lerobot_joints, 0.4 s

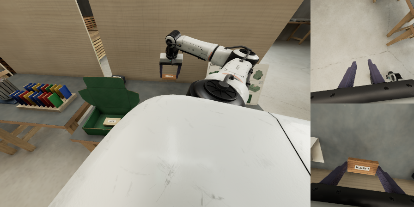R joints 96 115 -89 96 -108 86 -123, 229 -733 989, 7 -32 -94, 97 22 0, 99. L joints 146 77 -114 126 -74 97 -128, 368 328 1136, 28 1 -96, 6 -100 1, 40. Torso joints 388. Base. Head -70 44. Camera 98 -77 1361, 24 -67 -70, -94 -34 0
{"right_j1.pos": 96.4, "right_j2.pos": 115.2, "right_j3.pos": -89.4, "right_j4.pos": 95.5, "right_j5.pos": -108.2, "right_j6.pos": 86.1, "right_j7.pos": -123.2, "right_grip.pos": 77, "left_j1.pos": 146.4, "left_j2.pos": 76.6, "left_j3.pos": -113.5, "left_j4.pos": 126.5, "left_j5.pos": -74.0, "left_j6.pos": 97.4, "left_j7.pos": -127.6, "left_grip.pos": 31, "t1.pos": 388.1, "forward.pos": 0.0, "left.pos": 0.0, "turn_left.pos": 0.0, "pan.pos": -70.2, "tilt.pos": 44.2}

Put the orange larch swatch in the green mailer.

{"right_j1.pos": 97.0, "right_j2.pos": 115.5, "right_j3.pos": -81.5, "right_j4.pos": 111.9, "right_j5.pos": -104.2, "right_j6.pos": 96.8, "right_j7.pos": -117.7, "right_grip.pos": 66, "left_j1.pos": 146.4, "left_j2.pos": 76.7, "left_j3.pos": -113.5, "left_j4.pos": 126.5, "left_j5.pos": -74.0, "left_j6.pos": 97.4, "left_j7.pos": -127.6, "left_grip.pos": 31, "t1.pos": 387.5, "forward.pos": 0.0, "left.pos": 0.0, "turn_left.pos": 0.0, "pan.pos": -70.1, "tilt.pos": 44.2}
